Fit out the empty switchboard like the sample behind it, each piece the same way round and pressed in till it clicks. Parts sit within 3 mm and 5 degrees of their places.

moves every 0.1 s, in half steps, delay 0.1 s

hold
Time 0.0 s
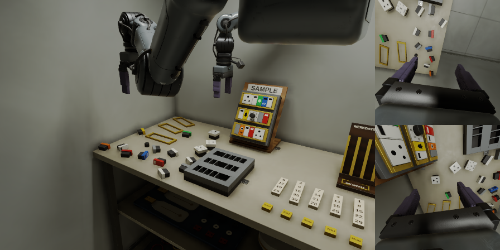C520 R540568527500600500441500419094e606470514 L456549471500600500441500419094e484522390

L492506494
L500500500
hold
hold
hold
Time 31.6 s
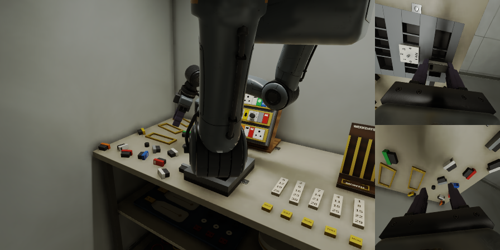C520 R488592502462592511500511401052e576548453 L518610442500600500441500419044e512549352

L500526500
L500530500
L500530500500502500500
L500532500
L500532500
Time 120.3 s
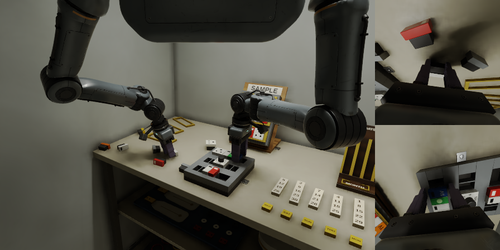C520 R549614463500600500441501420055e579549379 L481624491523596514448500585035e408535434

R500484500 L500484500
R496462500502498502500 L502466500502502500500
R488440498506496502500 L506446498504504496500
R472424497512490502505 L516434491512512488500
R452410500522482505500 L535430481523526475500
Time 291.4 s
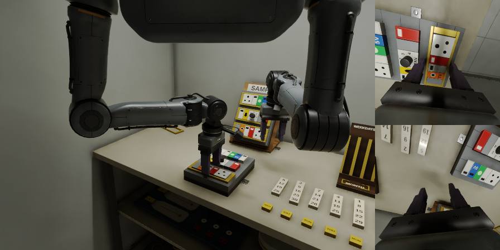C520 R578595461500600500401500511055e568548372 L520611441500600501441501419062e437550404

R498500430 L430468546
R499500462 L412480565
R500500486 L406486569e510490442
L420492557498498500500e522494451
L443496540e517498473
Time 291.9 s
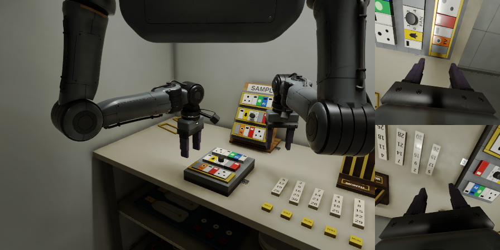C520 R577595445501600500401500511055e567541355 L500602455500600501441501419062e435548391

L467496525e510500490
hold
hold
hold
hold
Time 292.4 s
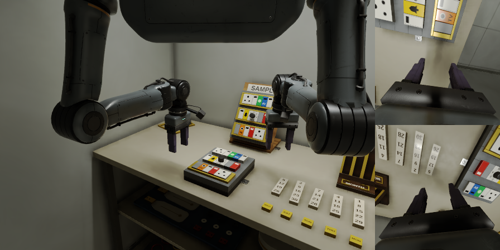C520 R578595445501600500401501511055e567541355 L492601460500600500442500419062e438547388

B501500497
B504501486
B508502472
B511503458
L500500502 B514503447
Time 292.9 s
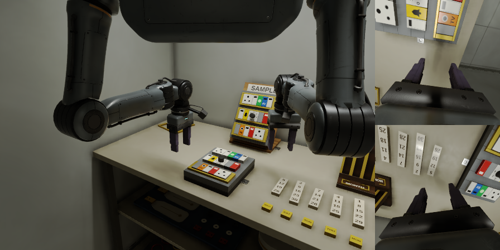C520 R580596444501600500401501516055e565541355 L495602463500600500438500421062e438547393

B517503438
B519504432
B520504429
B520504430
B518504434
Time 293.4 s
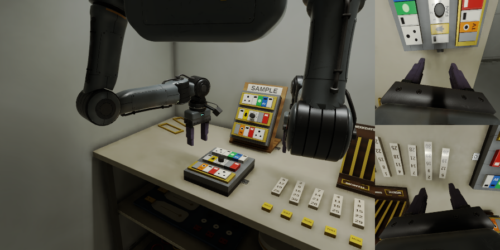C520 R590595436500600500408500539055e554541353 L512602475500600500421500438062e440548420

B516504441
B514503450
B511502462
B507501475
B503500490
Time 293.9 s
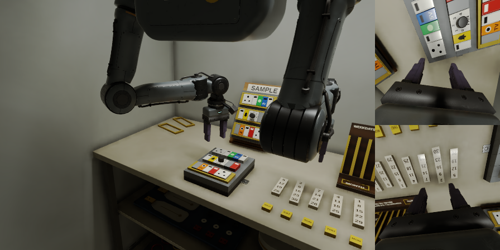C520 R597595427500600500418500558055e545541353 L529602482500600500410500457062e447548444

hold
hold
hold
hold
L491502516500498500515
